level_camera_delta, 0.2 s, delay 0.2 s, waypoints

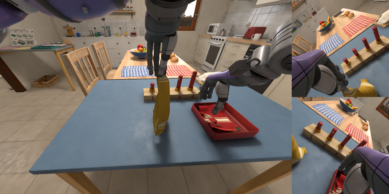R 214 213 270, 0 100 1, -5 -1 100, 60, tips 15 9 125, 21 84 126, 4 84 126, -12 85 122. L 43 102 273, 0 100 1, 5 1 -100, 0, tips 13 -45 124, 24 -49 125, 4 -48 126, -13 -47 122. Base. Camera 336, 0 57 82, 100 0 0

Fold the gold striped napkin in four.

R500500500500499500501t500500500i501500500m501499500r500500500 L498482536500500500500t503483494i495511495m501506497r500499500 B501500500
